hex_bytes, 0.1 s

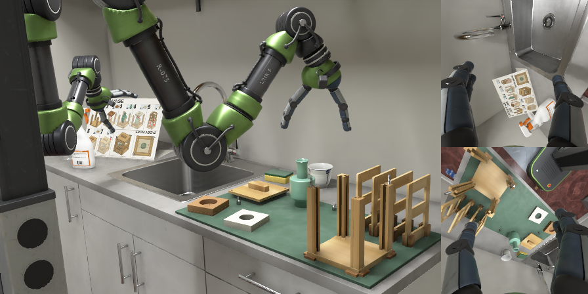R 215 225 1144, -10 99 9, -99 -11 5, 126, tips 0 -75 146, 12 74 147, -12 74 147. L -376 268 1771, 51 55 67, -55 80 -24, 126, tips 0 75 145, 12 -74 147, -12 -74 147. Base. Camera 559, -1 23 97, 100 5 0

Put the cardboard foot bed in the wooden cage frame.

7C783C83E7FE80281D0008008008008008008008008008008047FC800800800800000800800800800800800800800800800800800
